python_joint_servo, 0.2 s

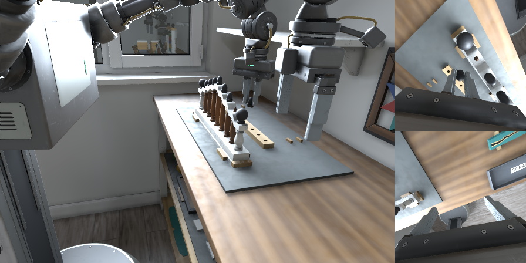R joints 130 21 -129 85 -71 39 148, 578 -248 1034, 0 0 -100, 0 -100 0, 110. L joints 117 4 -119 73 -71 33 30, 601 92 962, 1 0 -100, -78 62 0, 19. Torso joints 638. Base. Camera 372 -642 1187, 9 91 -41, 100 -8 3
right.servo_j([2.270, 0.361, -2.244, 1.487, -1.247, 0.676, 2.584])
right.gripper.move(0.110)
left.servo_j([2.036, 0.062, -2.080, 1.276, -1.246, 0.574, 0.517])
left.gripper.move(0.019)
torso.move(0.638)
base.move(0.000, 0.000, 0.000)

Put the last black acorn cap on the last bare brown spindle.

left.servo_j([2.085, 0.074, -2.064, 1.364, -1.236, 0.588, 0.753])
left.gripper.move(0.000)
